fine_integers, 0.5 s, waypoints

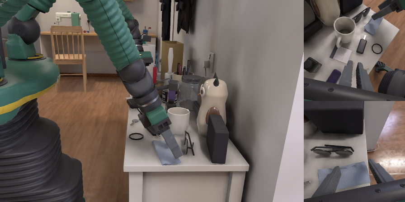R 555 -194 41, 47 4 -88, 8 -100 0, 70. L 503 110 132, 20 -47 -86, -92 -39 1, 12. Base. Camera 392 -855 397, 14 94 -31, 99 -14 3
55474,-19403,4128,-30256,-1248,-7638,6997,50251,10992,13250,23118,-15269,6325,1169,0,0,0

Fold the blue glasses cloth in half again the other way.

55510,-20619,3728,-29448,-877,-7369,6197,50342,10989,13270,23123,-15268,6323,1169,9,51,-4
